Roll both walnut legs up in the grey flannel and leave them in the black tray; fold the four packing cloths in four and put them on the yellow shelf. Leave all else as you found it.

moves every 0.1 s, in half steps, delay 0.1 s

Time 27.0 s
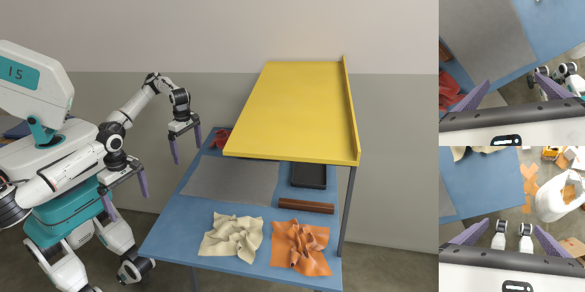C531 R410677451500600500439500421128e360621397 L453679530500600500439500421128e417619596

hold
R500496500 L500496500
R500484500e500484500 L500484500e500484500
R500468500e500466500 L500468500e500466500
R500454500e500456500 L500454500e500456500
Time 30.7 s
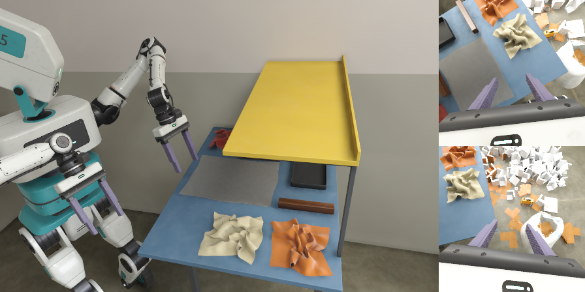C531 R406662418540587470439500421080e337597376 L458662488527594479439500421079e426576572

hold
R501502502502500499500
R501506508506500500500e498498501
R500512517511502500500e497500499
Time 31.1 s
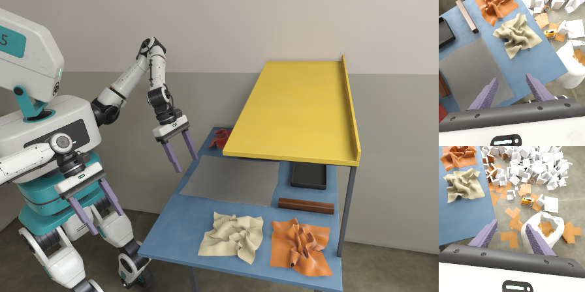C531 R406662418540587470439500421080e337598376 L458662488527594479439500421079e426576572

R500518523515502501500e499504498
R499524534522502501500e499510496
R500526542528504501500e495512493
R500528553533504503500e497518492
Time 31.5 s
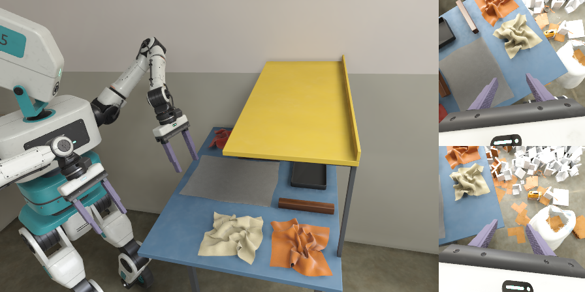C531 R406666423539590479438509422080e337598376 L458662488527594479439500421079e426576573

R498526562539506503500e495518491
R499524570544508504500e495520491
R499520577548512504500e495522491
R501512582554514504500e490524489
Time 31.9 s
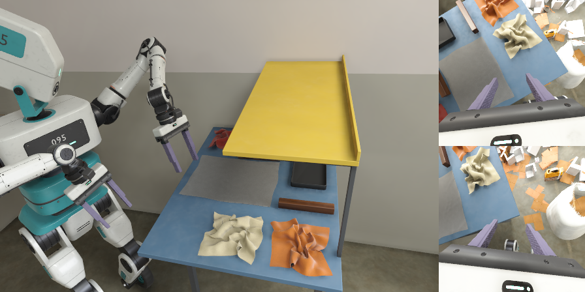C531 R406671437536593504434528430080e336602374 L458662488527594479439500421079e426576572

R504502585559516505500e487526486
R509492586563520505500e490530489
R515480584568526508500e487532488
R521466577571530509500e485534486
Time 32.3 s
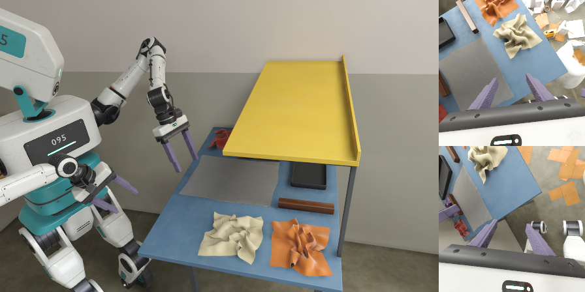C531 R407672457536583542424552462080e334607372 L458662488527594479439500421079e426576573

R529452566573532508500e486532490
R541442551575536510500e483538487
R552434533578540511500e483538489
R559426511581544514500e482538490
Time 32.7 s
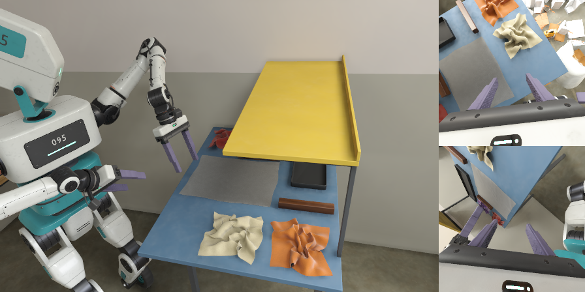C531 R413663469544559568416554507080e332614370 L458662488527594479439500421079e426576573

R565418492590550521500e485542493
R569414478600552533500
R565418469606550543500
R557432463607542552500
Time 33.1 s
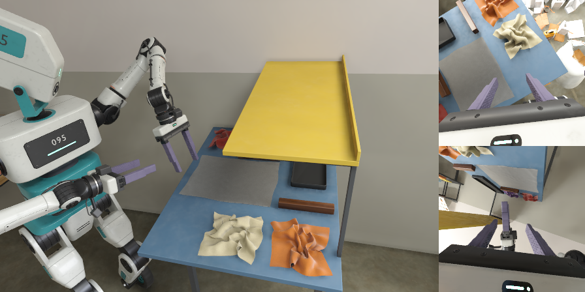C531 R427645469564519574424515563080e329623368 L458662488527594479439500421079e426576573

R550444461605536552500e504546505
R550454449603536553500e505546507
R551462429605538552500e502540506
R552474408611542552500e503540508
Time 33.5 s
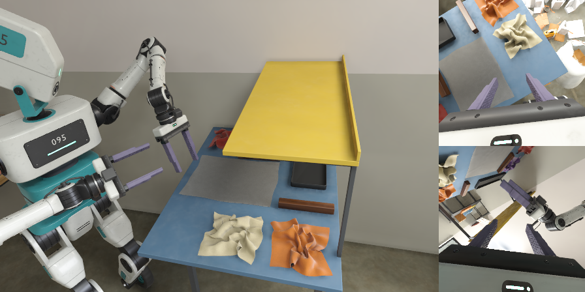C531 R440631457585494553460427556080e329631369 L458662488527594479439500421079e426576572

R546488389613546550500
R532508381610550548500
R516530382607552545500
R498552397600550543500
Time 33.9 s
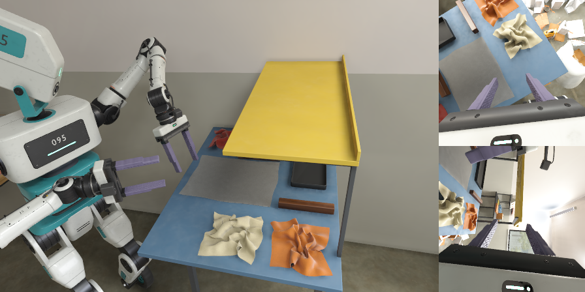C531 R449631433599500515503401483080e329639370 L458662488527594479439500421079e426576573

R482568411594548544500
R467578429585546542500
R454586446576544541500
R444588460568542542500
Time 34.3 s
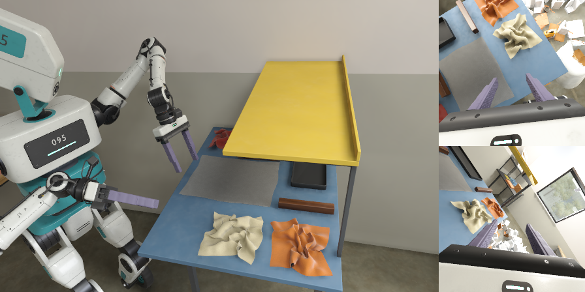C531 R444646415594532491513439422080e328647372 L458662488527594479439500421079e426576573

R437586471559540541500
R430582482548536540500
R428576487539532539500
R429568491532528537500
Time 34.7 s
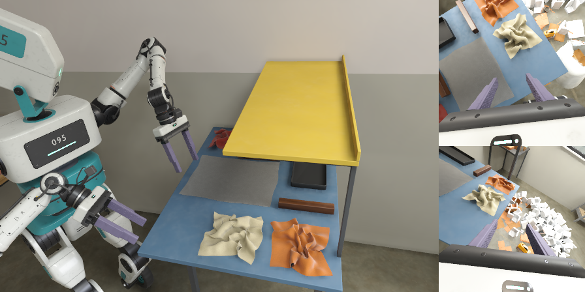C531 R429665410576563486500479402080e326651373 L458662488527594479439500421079e426576573

R431560497527526535500
R438550498521522531500
R444542498516516526500
R453532499512512521500e495512504
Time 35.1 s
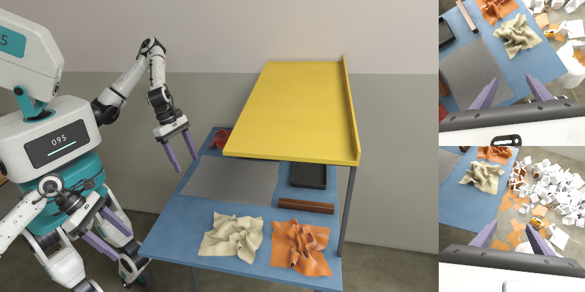C531 R415678409556582488485497401080e325654374 L458662488527594479439500421079e426576573

R464522500508510516500
R477514502504506511500
R489508500502504506500
hold
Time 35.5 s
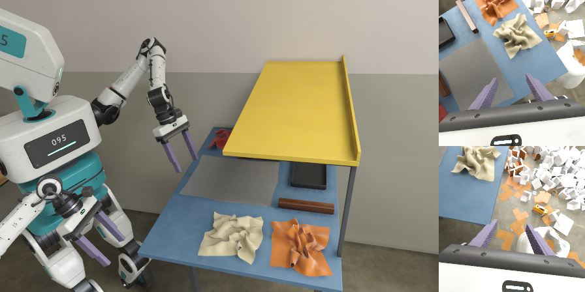C531 R408682409547588490479500402080e323655374 L458662488527594479439500421079e426576573

hold
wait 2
L504500505500498500500
L511498513499496498500
L519498523499494496500
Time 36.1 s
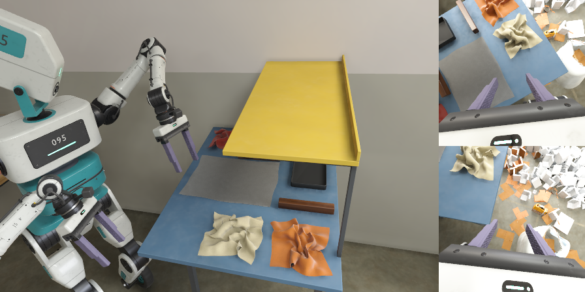C531 R408682409546588490478500402080e324655374 L458662488527594479439500421079e426576573

L524498532497492497500
L527500541497488499500e496534542
L530504549497486499500e495544546
L530510551497486497500e494554549
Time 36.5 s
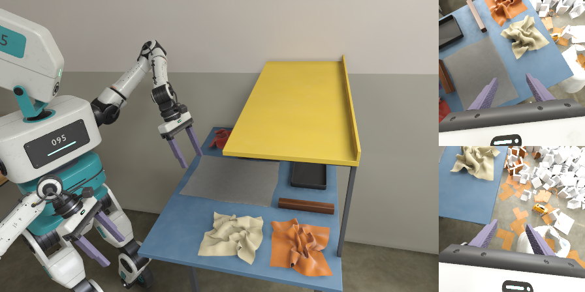C531 R408682409546588490478500402080e323655374 L463662495530593479444500417079e425581580

L526516550497486497500e494564549
L521524548496486499500e497576546
L518532538494488502500e499584540
L512540528497490503500e505588528
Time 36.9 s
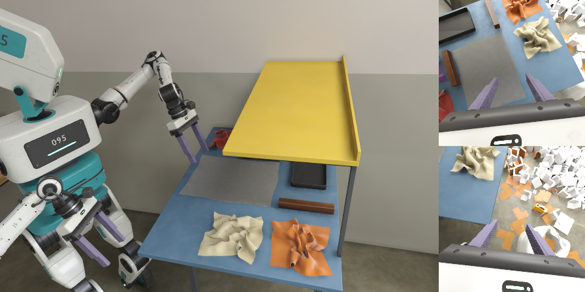C531 R408682409546588490478500402080e323655374 L469665506533592479453497412079e424596591

R500500500 L506546517497490503500e510600516
L499550503497494503500e515604505
L493550486497498503500e516602490
L489548468499500503500e525604474
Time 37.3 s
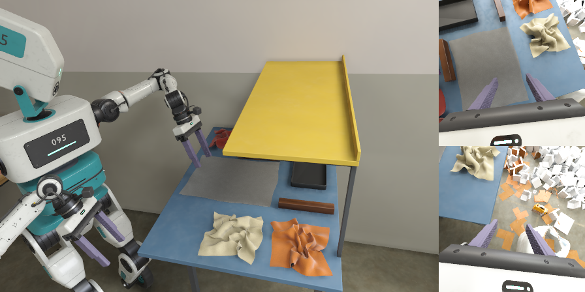C531 R408682409546588490478500402080e323655374 L470675509532592478459492409079e425618595

L483544453499504503500e529604456
L482532436500508500500e533594444
L477526429501510497500e534580433
L477514421500514494500
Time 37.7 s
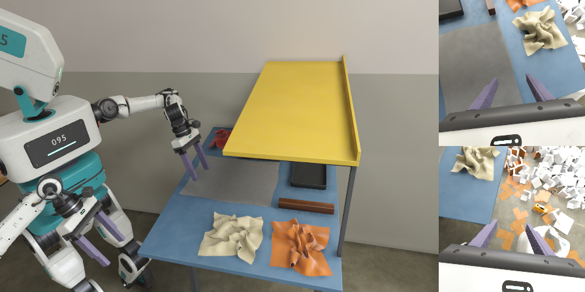C531 R408682409546588489478500402080e324655374 L468683501529593476457490410079e431639587

L475506422500514494500
L475498424501514491500
L476492430501512491500
L478488436501512491500e522518435
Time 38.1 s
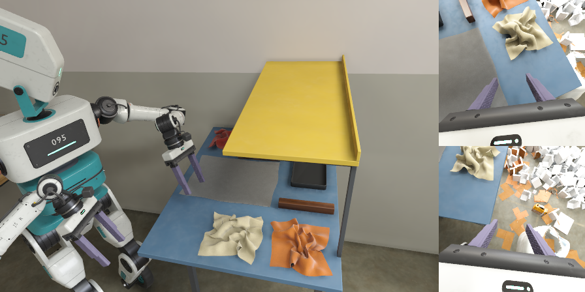C531 R408682409546588489478500402080e324655374 L462686483531591474447494415079e438653570

L481486445501510491500
L483488457501508491500
L486490467500506494500
L490492478498504494500
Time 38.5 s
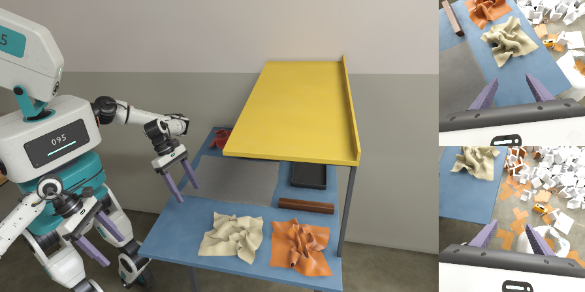C531 R408682409546588489478500402080e324655374 L458683471536589472441499419079e442656556

L496494489
L499498496
L499500498
hold
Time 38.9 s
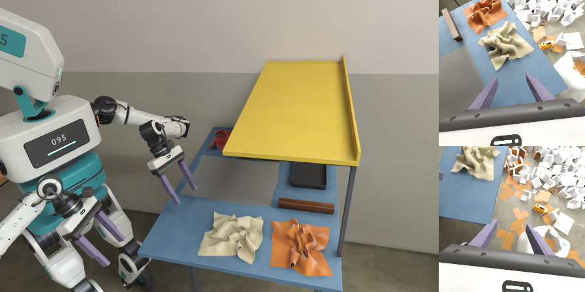C531 R408682409546588489478500402080e324655374 L456682468537588471439500421079e443656553

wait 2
B500500505
B500500512
B500500521
R501500502 L501500502 B500500529
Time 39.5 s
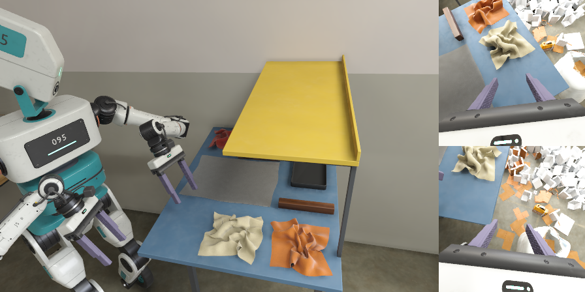C531 R409682410546588490480500402080e325655374 L457682469538588472441500420079e442656555

B500500537
B500500543
B500500550
R503500501 L501500502 B500500557
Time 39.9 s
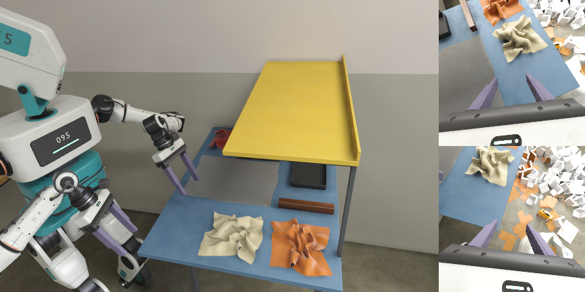C531 R418682420547588495490500400080e339655375 L459682483541588476450500414079e435656567

R503500501500498500500 B500500563
B500500568
B500500572
B500500576
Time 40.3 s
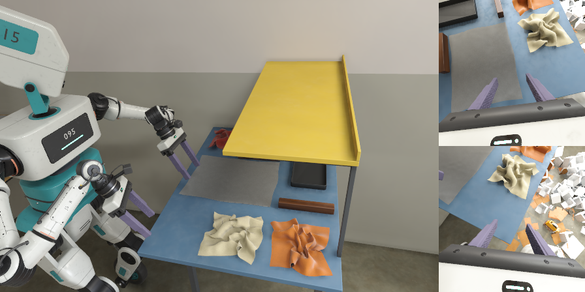C531 R431682438547588505510500400080e361655379 L459682508544588484467499406079e420656586

B500500579
B500500581
L498500501 B500500582
B500500582
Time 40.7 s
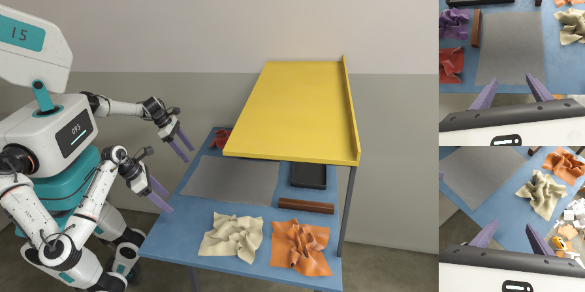C531 R441682460545588514530500405080e388655390 L454682535547588493487499401079e396656605

B500500582
B500500581
B500500579
B500500576
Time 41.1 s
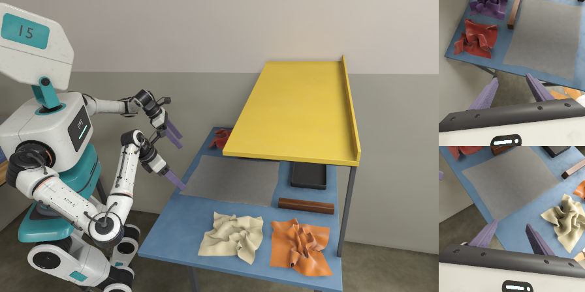C531 R446682493539588526555500417080e413655408 L438682568547588506515499401079e367656618

B500500572
B500500568
B500500563
B500500558
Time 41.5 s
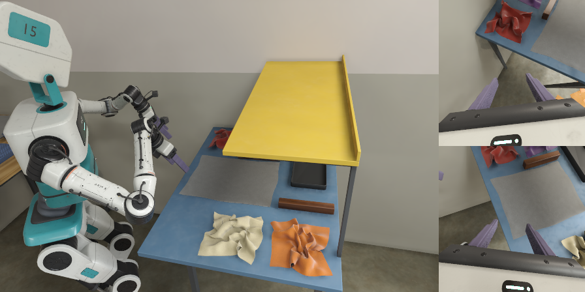C531 R444682519532588534572500431080e430655429 L419682591544588517536499407079e339656624

L502500499501500502500 B500500551
B500500544
R499500498 B500500537
B500500530
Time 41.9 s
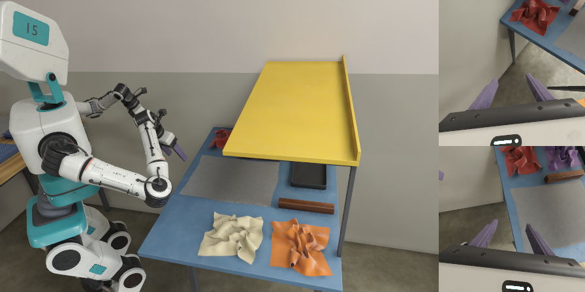C531 R439682537527588539582500443080e440655446 L403682604540588523551500414079e319656624

B500500521
R502500499 L502500499 B500500513
R501500497500502500500
L502500499 B509500501
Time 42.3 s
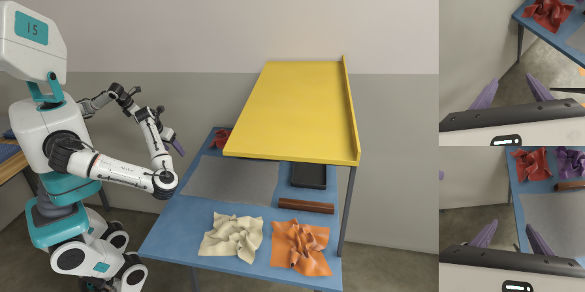C531 R436682545524588540586500449080e443655454 L396682609539588526556500417079e310656623

R500500500 B523500499
B538500500
B549500500
B555500500
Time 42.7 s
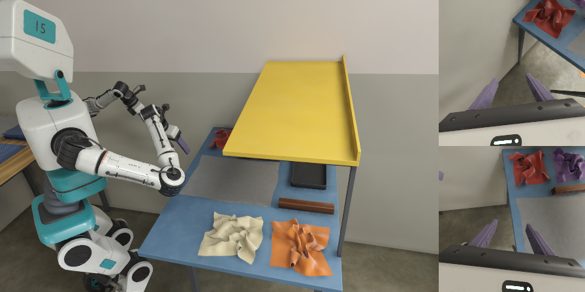C531 R443682549525588540586500449080e450655459 L403682614539588526557500417079e318656628

B554500499
B548500499
B536500500
B521500500
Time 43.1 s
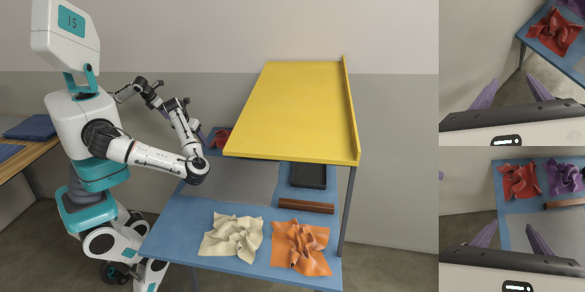C531 R463682562524588540586500448080e469655472 L423682627538589526556500417079e337656641

B507500497
B502500484
B505500466
L504502499 B509500453
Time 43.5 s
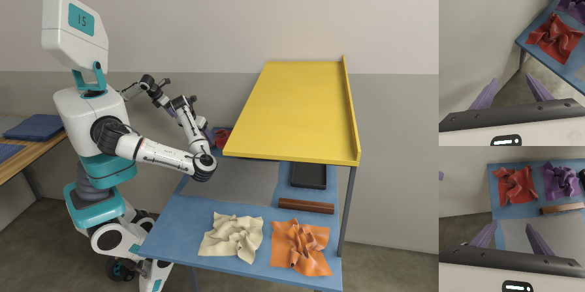C531 R468682564525588540585500447080e473655473 L429682629539588525555500416079e344656644

R504502499 L504502499 B510499451
B508499459
B505500477
hold
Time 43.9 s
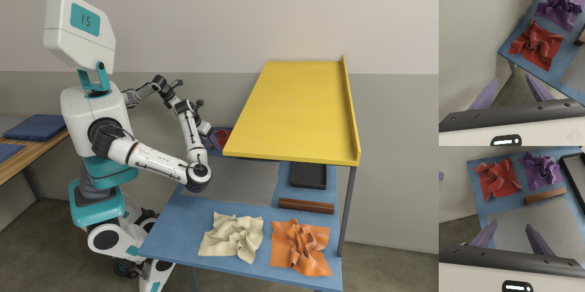C531 R477682550530588536577500436080e469655459 L447682620542588520543500410079e365656647

R497500503 L497500503 B500500500
B500500498
B501500495
B502500494
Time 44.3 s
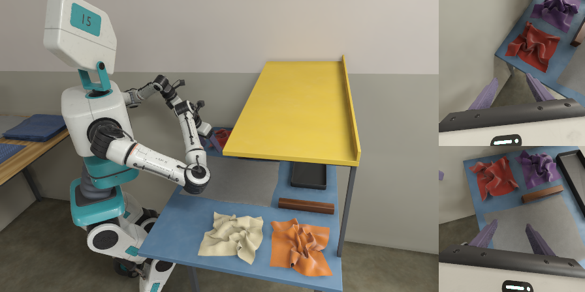C531 R477682549531588536576500435080e469655458 L449682619543588519542500409079e367656647

B502500493
B502500491
B502500489
B502500488
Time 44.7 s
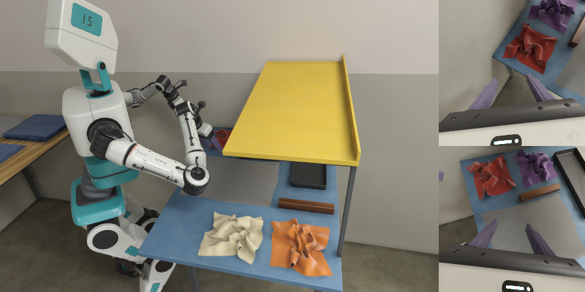C531 R479682546532588535574500433080e468655456 L452682617543588518540500408079e371656647

B502500488
B502500487
B503500485
B503500484
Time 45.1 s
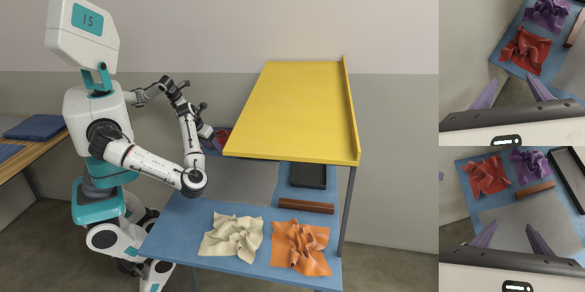C531 R480682542533588534572500430080e466655453 L456682614544588517536500407079e376656647

B503500484
B503500484
B503500483
B503500482
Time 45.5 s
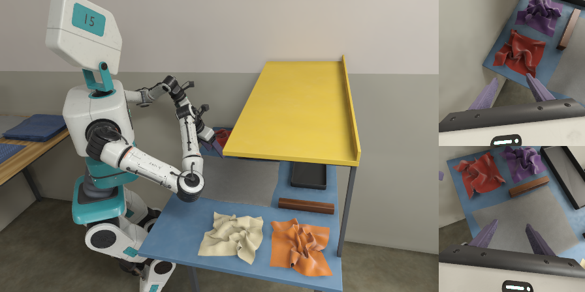C531 R482682538534588532569500427080e464655448 L461682611544588515532500405079e384656647

B504500482
B504500483
B503500483
B503500483
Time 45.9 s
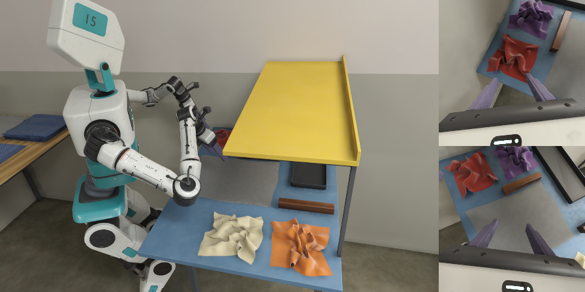C531 R485682531536588530564500423080e462655443 L468682605545588512526500404079e392656646

B503500483
B503500483
B503500484
B503500485
